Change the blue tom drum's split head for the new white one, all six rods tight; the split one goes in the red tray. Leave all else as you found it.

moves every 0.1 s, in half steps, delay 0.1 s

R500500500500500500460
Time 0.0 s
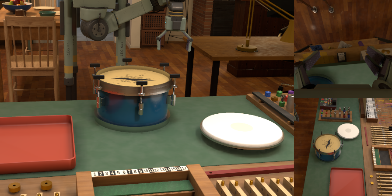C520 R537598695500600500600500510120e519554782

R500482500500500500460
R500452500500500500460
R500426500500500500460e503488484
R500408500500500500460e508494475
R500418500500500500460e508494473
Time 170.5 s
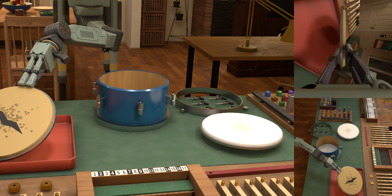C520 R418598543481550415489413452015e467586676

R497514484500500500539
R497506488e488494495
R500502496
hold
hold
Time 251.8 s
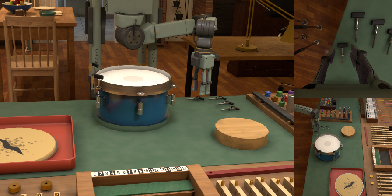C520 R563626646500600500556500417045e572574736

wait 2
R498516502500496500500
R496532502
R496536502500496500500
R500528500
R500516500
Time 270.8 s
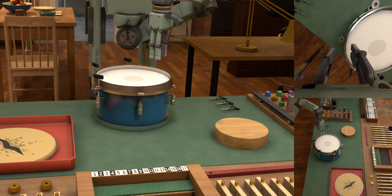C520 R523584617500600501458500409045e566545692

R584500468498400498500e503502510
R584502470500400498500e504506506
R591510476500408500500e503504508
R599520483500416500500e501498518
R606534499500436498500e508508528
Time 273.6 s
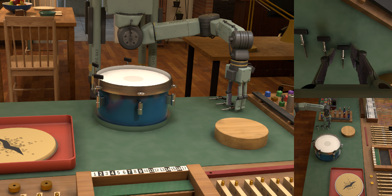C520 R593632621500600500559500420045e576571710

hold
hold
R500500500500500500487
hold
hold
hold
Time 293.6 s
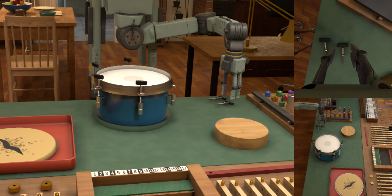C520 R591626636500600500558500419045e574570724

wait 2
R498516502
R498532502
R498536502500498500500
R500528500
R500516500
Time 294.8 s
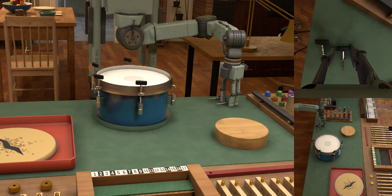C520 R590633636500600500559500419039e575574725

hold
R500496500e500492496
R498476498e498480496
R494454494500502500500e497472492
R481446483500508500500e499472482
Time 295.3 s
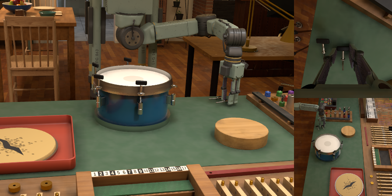C520 R590628635500600500559500419035e574571725

R464452466500512500500e500474472
R445458450500518500500e503480454
R430460438500522500500e502478444
R424464435500526500500e502480432
R423464433500526500500e499482430
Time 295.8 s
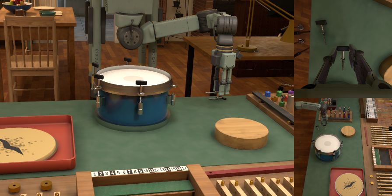C520 R575617623501600500544500410035e575565712

R423464433500526502500e495480426
R426464435500524502500e491478426
R428464437500524500500e489482429
R432470442500520500500e488484435
R439478456498514500500e489488449
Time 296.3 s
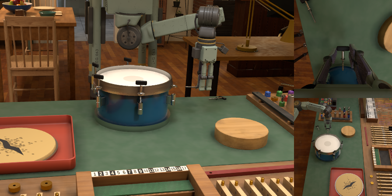C520 R556607606500600501523501403035e572560693

R448488471498508500500e492494466
R455492485e492494476
R463492490e493492482
R480480495e493488490
R492468499e494484496
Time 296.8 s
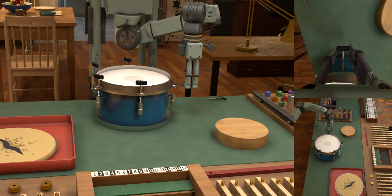C520 R545604601501600500520500402035e570557687

R496458500e492480497
R492456499e491480493
R486456497e489478491
R480456495e487476489
R474460496
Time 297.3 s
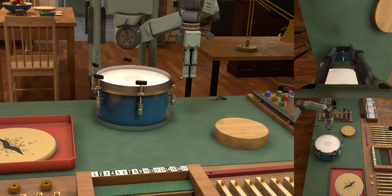C520 R542593601500600500520500402036e568552685

R470464494
R465472492
R463478492
R465484492
R468488494e489488487
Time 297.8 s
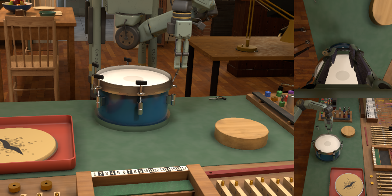C520 R534586599501600500520500402035e564548681

R474494494500500502500e491490491
R482498497
R490500499
hold
hold
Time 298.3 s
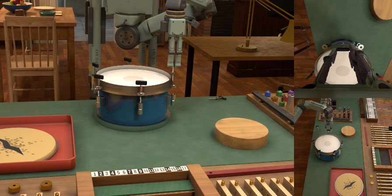C520 R529585598500600500520500402035e563547679

hold
R506478502
R510458501
R508446501500502500500e486476499
R498446504500508500500e484472497
R485462511500522500500
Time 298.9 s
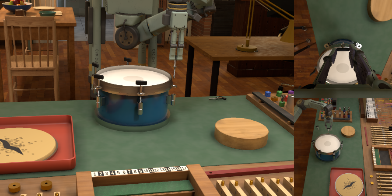C520 R531576599500600500519500402035e561543679

R473480518500540500500
R460494527500564500500e508516495
R450500533500580500500e510520495
R450502535500578500500e507520491
R456502531502570500500e507522487
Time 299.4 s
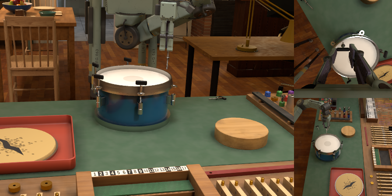C520 R521572605500600499469499405035e562546678

R466502524502554500500e505518490
R477502516500536500500
R489500509500518500500
hold
hold
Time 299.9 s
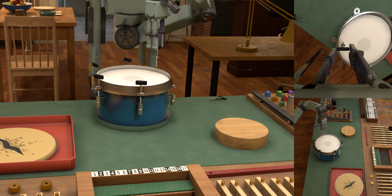C520 R515573610500600500438500422035e563549676

hold
R500500500500500500500
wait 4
R517502515
R534504532e515496547
R538506536e514486563
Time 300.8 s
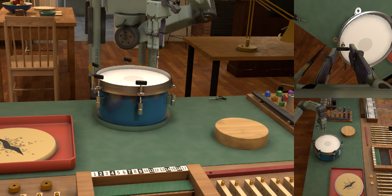C520 R518573613500600500438500422035e565549681

R530512528e511492549
R517526517e512510527
R506538506e511518511
R500534500
R500524500
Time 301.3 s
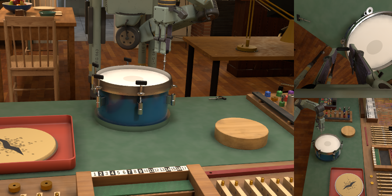C520 R522580617500600500438500422035e568551688

R500512500
hold
hold
hold
R500516500
R502532500
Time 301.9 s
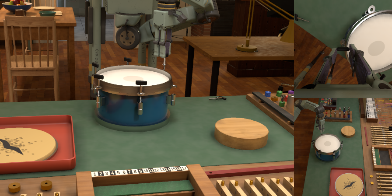C520 R522582617500600500438500422035e568552688

R502536500
R502526500e504508506
R500520500
R500518500500508500500
R502512500500544500500e500498506
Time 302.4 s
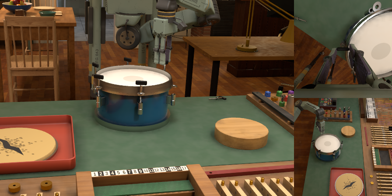C520 R523589617500600500437500422036e570556689

R504510500500584500500e500500506
R504508500500606500500e500500504
R504508500500600500500e506518496
R502508498500566500500e506518494
R502508498500528500500
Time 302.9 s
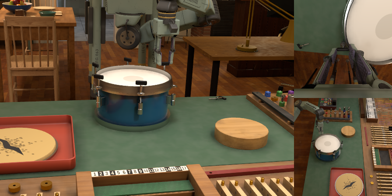C520 R523589617500600500401500483035e570557689

hold
hold
R500508498500500500513
hold
hold
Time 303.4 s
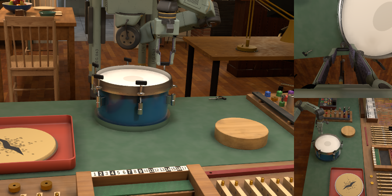C520 R524590617500600500401500489040e571557689

hold
hold
hold
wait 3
R500506476
R497512454
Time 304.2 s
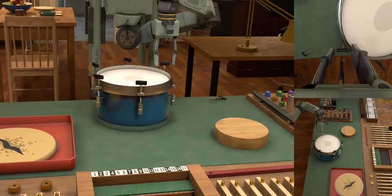C520 R524590617500600500401500489048e570558688

R479512457
R459506479e486488465
R447500493500500500500e484482473
R448498499
R464500508
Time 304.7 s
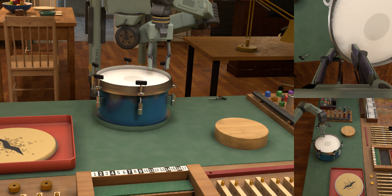C520 R515592610500600500401500489048e567556678

R483500523
R495500544
R498500558e515500543
R511498547
R526498522
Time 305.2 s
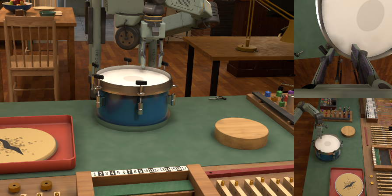C520 R511592619500600500401500489048e569556685

R540502505e510510527
R548502499e504496532
R537502490e497482522
R518500475e492478501
R507500453e488482473
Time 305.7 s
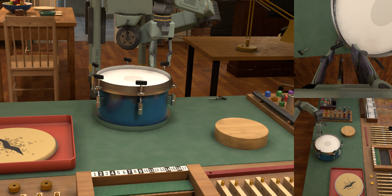C520 R520592619500600500401500489048e570554690

R502500440e487492455
R489500453e487494459
R475500482e490494475
R460498497e489492479
R454500501e489490481
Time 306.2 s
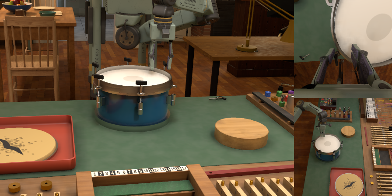C520 R518592610500600501401500489049e567552682

R463500510
R479500523
R491500545
R498500558e513500545
R511498545
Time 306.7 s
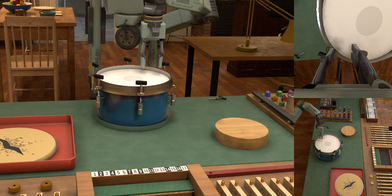C520 R511592616500600500401500489048e567551685

R526498522
R540502505
R548502499
R537502490e505506508
R518500475e497496490
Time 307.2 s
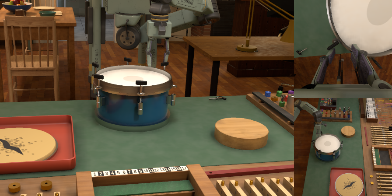C520 R519592620500600500401500489048e570554691

R507500453e490494467
R502500440e487496453
R489500455
R475500482
R460498495
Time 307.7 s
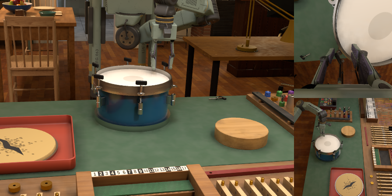C520 R520592610500600501401500489049e567553682

R452500501e489488481
R461500511
R480500525
R493498545
R498500560e513502545
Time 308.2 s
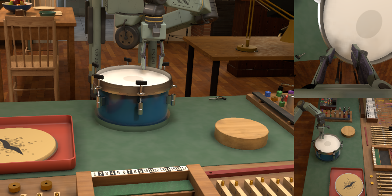C520 R511592613500600500401500489048e567552682

R511498545e511502541
R525500520e510506529
R540500505e510510523
R548500499
R537500490
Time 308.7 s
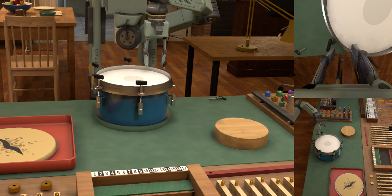C520 R517592621500600500401500489048e570554691

R521500481
R505502484
hold
hold
hold
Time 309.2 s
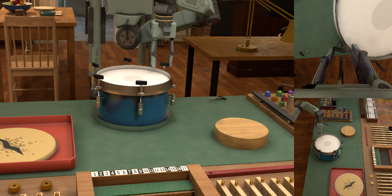C520 R521592618500600500401500489048e570555690

R500500470e493494478
R500500444e487492457
R489500451
R477500479
R462500497
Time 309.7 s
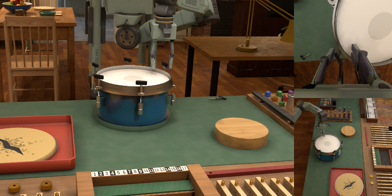C520 R519592610500600501401500489049e567553682

R452500501e489488483
R463500510
R482500525
R493498547
R498498558e515502545
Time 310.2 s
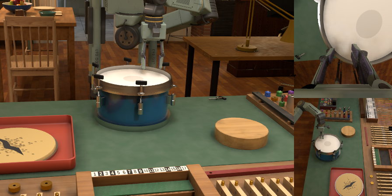C520 R511592613500600500401500489048e567552682

R511500545e513502541
R525500520
R540500505
R548500499
R537500490
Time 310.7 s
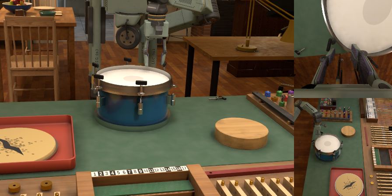C520 R517592621500600500401500489048e570555691

R521500479e498498494
R513494481
R513484489
R510470497500496500500
R506462500500488500497
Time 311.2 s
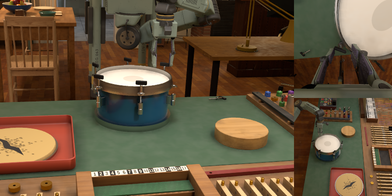C520 R522590617500600500401500488048e569554690

R510468501500466498500e489468515
R518480505500442498500e488462529
R524490506500420500500e488460537
R528496506500408500500e490468537
R530500506500404500500e500490526
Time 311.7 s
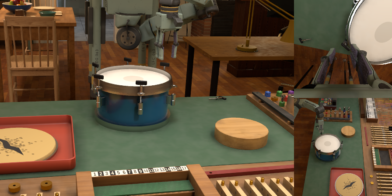C520 R527584618500600500417500444045e567545696

R532500506500402500500e507510518
R532500506500402500500e507510518
R535502510500400498500e507514516
R537506512500402498500e503504522
R543510515500402500500e510516525
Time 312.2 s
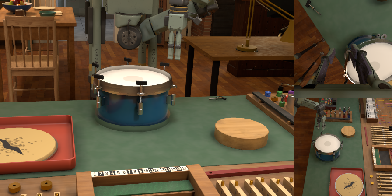C520 R535584620500600500492500400045e568547701

R554516523500410500500e508514538
R564526530500420500500e506510554
R573538541500448500500e506518566
R580548551500476500500e507528572
R586554554e503528574
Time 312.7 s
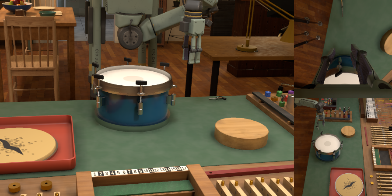C520 R552591628500600500555500417045e570552716

R586556554500498498500e501530570
R582554555e500536564
R582556555e500540558
R582558553e499544552
R577562549e497542546
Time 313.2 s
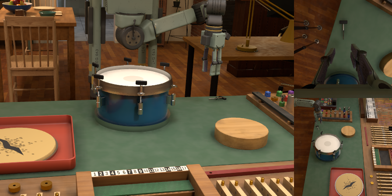C520 R574606642500600500557500418045e570562733

R561570540e498542536
R540576527e500538526
R519564513
R506546504
R500524500
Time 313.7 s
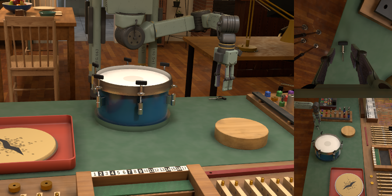C520 R586623650500600500556500417045e571572739

hold
hold
hold
hold
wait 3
R500516500500498502500
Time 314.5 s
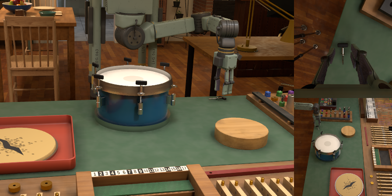C520 R586625650500600500556500417045e571572739

R500532500
R500536500
R500530500
R500516502
hold
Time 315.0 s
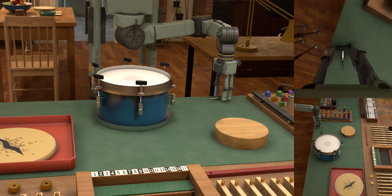C520 R586633650499600500557500418045e571576739

R500500500
R500500500500500500487
hold
hold
hold
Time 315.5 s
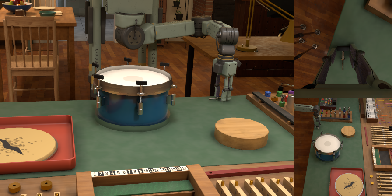C520 R586633650499600500557500418036e571577739

R498496498
R498474496e498478498
R493452490500502498500
R482446473500508498500
R467452452500512500500
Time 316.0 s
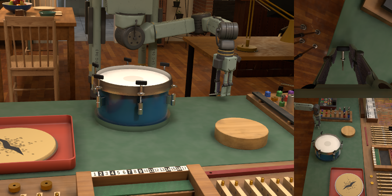C520 R584625648500600500555500417035e571572737

R451460429500518502500
R440464416500520502500e517476417
R436466408500522500500e512470409
R436464406500524500500
R438466408500524500500
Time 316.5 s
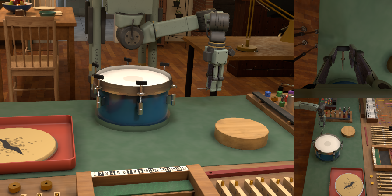C520 R569615626500600501539501408035e575565715

R438466408498522500500
R438466412498522500500e492478406
R441468420498520500500e486476413
R444478440500514500500e485484431
R447486459500510500500e489492451
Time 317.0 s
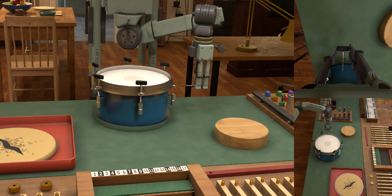C520 R553607605500600501522501402035e572560691

R454490477e492494470
R463490486e493492482
R478482493e493488490
R492468499
R496458500
